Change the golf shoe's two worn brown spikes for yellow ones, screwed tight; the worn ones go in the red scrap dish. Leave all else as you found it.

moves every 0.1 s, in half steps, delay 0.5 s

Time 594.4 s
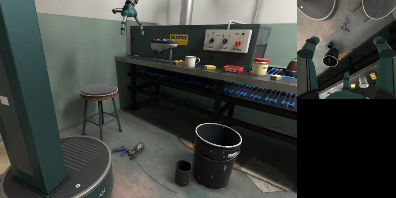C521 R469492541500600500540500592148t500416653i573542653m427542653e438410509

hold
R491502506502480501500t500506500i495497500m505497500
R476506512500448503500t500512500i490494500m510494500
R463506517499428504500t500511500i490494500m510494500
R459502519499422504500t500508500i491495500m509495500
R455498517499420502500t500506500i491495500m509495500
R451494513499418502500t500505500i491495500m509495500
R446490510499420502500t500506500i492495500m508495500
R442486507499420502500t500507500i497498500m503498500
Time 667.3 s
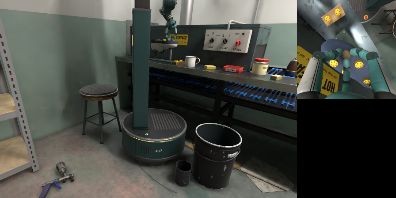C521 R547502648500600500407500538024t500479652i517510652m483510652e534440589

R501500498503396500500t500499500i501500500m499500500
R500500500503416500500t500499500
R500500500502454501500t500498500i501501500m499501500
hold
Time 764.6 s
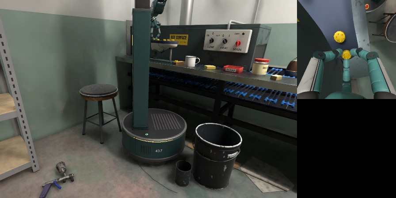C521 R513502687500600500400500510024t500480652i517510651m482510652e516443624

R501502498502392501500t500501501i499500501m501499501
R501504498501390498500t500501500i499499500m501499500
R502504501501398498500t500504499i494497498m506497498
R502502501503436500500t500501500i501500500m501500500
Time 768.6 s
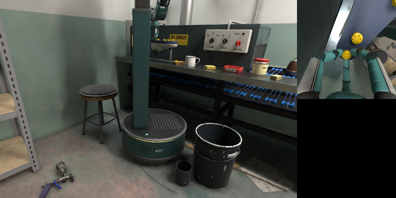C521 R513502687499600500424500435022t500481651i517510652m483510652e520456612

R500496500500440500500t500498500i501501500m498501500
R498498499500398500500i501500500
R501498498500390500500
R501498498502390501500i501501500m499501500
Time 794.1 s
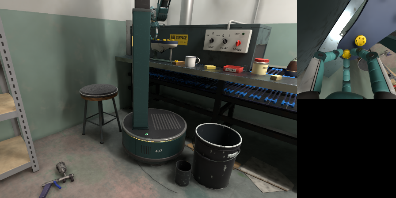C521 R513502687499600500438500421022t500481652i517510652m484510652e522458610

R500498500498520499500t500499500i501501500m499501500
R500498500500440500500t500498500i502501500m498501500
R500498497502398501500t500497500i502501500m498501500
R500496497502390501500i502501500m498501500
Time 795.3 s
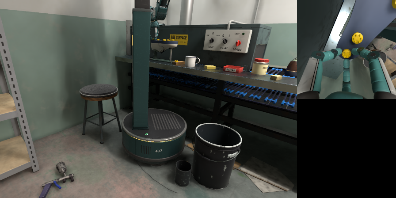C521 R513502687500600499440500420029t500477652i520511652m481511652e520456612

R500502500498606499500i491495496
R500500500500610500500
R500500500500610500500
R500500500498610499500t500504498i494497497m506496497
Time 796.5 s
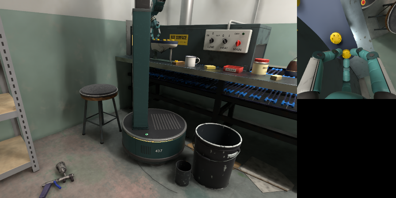C521 R513502687499600500402500518024t500479651i517510652m483510652e515439627

R497498500500406500500t500501501i499499501m501500501
R500500497501384498500t500499500i499500500m501500500
R502500497501386498500t500503499i495497498m505497498
R504500498501428498500t500508497i490494495m510494495
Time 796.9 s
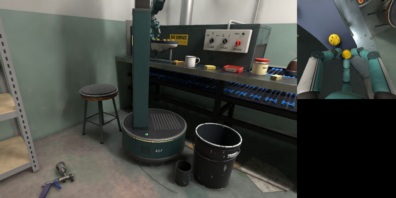C521 R513502687499600500404500528028t500477652i519511652m481511652e515437629

R503502500500482500500t500508497i490494495
R500504500500546500500t500503499i495497498m505497498
R499504502500594500500t500501500i497498499
R499504502500618500500
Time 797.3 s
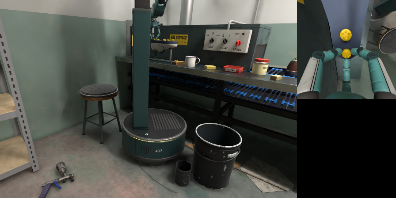C521 R513502687500600500407500462027t500477652i519511652m482510652e516448620

R500502500500616500500t500501500i497499499m503498499
R501502498498574499500t500501500i499499500m501500500
R503502500498528499500t500500499i501500500m499500500
Rt500499500m499501500
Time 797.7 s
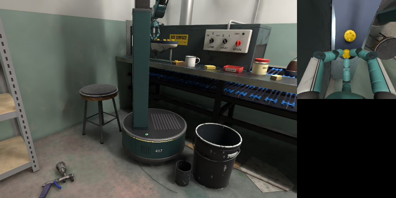C521 R513502687500600500407500464020t500481651i516509651m484509651e517451617

Rt500498500i501501500m498501500
hold
R500502500
hold
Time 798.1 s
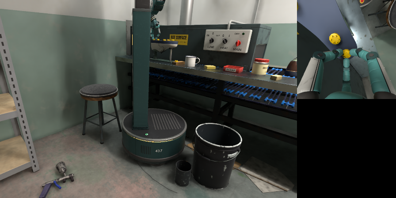C521 R513502687500600500404500527021t500481651i516509651m484509651e515438629

hold
hold
R500498500500454500500
R499498502500404500500
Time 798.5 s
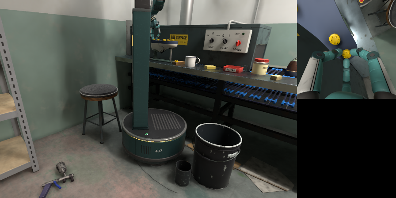C521 R513502687500600500404500528025t500479651i518510651m482510651e515437629

R500502497500384500500
R502502497500390500500t500497501i503502501m500500501
R504502498501430498500m502499501
hold
R500502500500496500500i501500500m499500500
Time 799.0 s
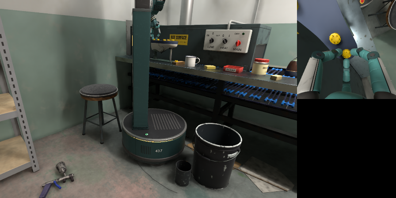C521 R513502687500600500401500516026t500479651i518510651m482510651e515440627

Rt500505498i492496497m507496496
Rt500512495i485491493m514492492
Rt500515493i481489490m519489489
Rt500509497i486492493m515492492
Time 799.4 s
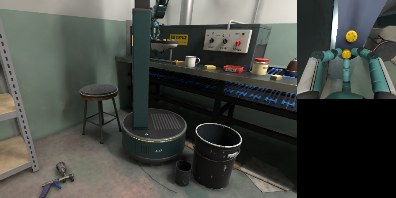C521 R513502687500600500416500446029t500477652i520512652m482510652e518453615

Rt500505498i490494495m511493494
R500502500t500500501i496498498m506497497
R500506500500502500500t500499500i498499499m504498498
R501506498500514500500i497499499
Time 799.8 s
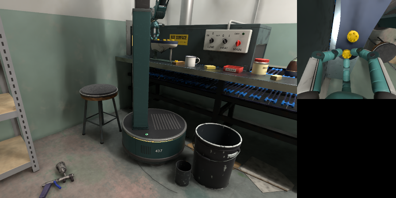C521 R513502687500600500417500445022t500480650i517510651m484509651e518453615

R501504498500528500500t500501499i495498498m505497498
R500504500500546500500t500502499i494497498m506496497
R500504500499560502500t500503499i494497497m508496497
R503504500499568502500t500504499i493496497m509495496
R503504500498570499500t500505498i492496496m509495496
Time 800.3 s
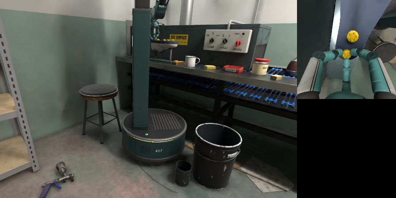C521 R513502687500600500416500445023t500480651i518510651m484509651e518453615

R501504498498570499500t500506498i491495496m510494495
R501504498498564499500t500507498i489494496m511494495
R502504497498542499500t500508497i489494495
R502502497t500507497i491495496m509495496
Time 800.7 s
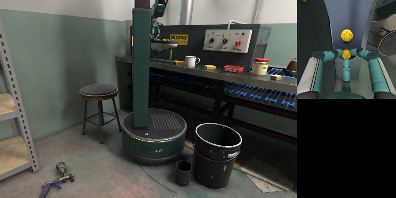C521 R513502687500600501404500473023t500480650i517510651m484509651e517448620

R502500497t500502499i497498499m503498499
R502496497t500499500i501500500m499500500
Rt500498500i502501500
Rt500498500m499501500
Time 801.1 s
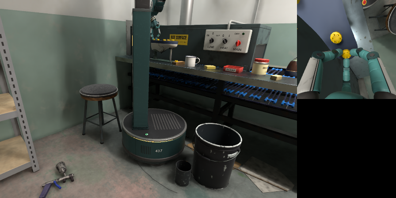C521 R513502687500600500402500521022t500480651i517510650m485509650e515438628

Rt500498500i502501500m499500499
Rt500499500
hold
hold
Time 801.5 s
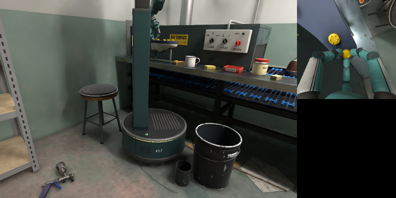C521 R513502687500600500404500528023t500479651i517510651m484509651e515437629

R499498502502474501500t500498501i501500501m499500501
R499498502502448501500t500502500i496498499m504498499
R501502498500438500500t500506498i491495497m508495497
R501502498500442500500t500510496i487493494m512493494
R501502498500464500500t500500502i504502502m496503502
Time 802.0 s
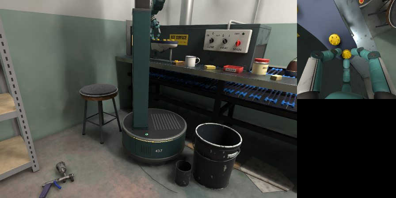C521 R513502687500600500404501528028t500477651i519511651m482511651e515437629

R503504500t500498502i500500501m499501502
R503506500500498500500t500499500i499499500m501499500
Rt500502499i495497499m505497499
R500508500
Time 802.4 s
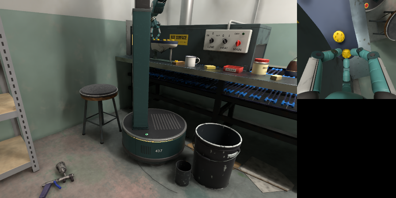C521 R513502687500600500400500499022t500479651i517510650m485509650e516444624

R500510500500506500500
R500512500500528500500
R502512501498550499500
R502512501497562500500t500502499
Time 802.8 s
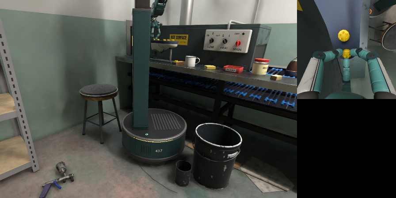C521 R513502687500600500402500482021t500480651i516509651m485509651e516447621

R503510500497562500500
R504510498498540499500
Ri497498499m502499499
R502504497500506500500t500501500i499499500m501499500
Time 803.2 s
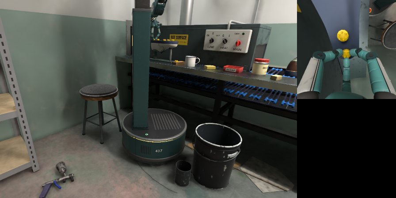C521 R513502687500600501401500489019t500481651i515509651m486508651e516445622

R501500498t500499500i501500500m499500500
Rt500498500i501501500
R503502500t500498500i502501500m499501500
Rt500497500i503501500m498501500
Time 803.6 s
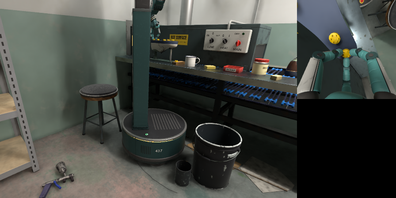C521 R513502687500600500403500526020t500480651i516509651m486508651e515437629

Rt500497500i503502500m497502500
R501500498t500499500i503502500m497502500
R500492500i501501500e500492500
R500478500e499478502
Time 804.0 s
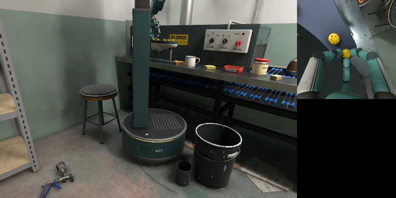C521 R513501687500600500404499528021t500480651i516509651m485509651e515437629

R500464500t500499501i502501501m497502501e499462502
R500452500t500498501m496502501e500456500
R500444500t500497501i503501501e500458500
R500450500m498501501e500460500
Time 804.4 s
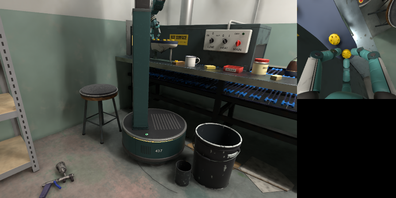C521 R513502687500600500404500528027t500476651i519511651m483510651e515437629

R500458500e500460500
R500462500e500460500
R498460499m499500500e500460500
R498462499e500460500
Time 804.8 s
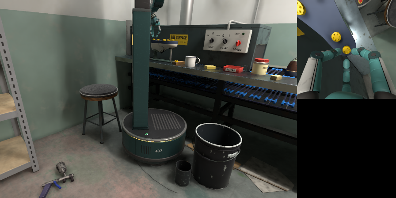C521 R513496687500600500404500529031t500476651i521512652m480511651e515430629

R501462498e500460500
R501460498e500458500
R500460500e500456500
R500470500e499456502
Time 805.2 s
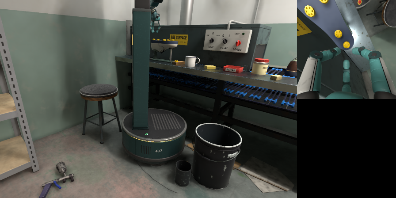C521 R513484687500600500404500529036t500474652i523513652m477513652e515422629

R500484500e499470502
R500494500
hold
hold
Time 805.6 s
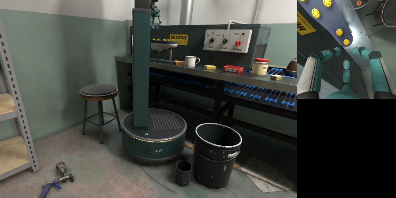C521 R513476687500600500404500529036t500474652i523513652m477513652e515413629

hold
R501500498500498500500
R506512485500492500500
R513526470498486499500
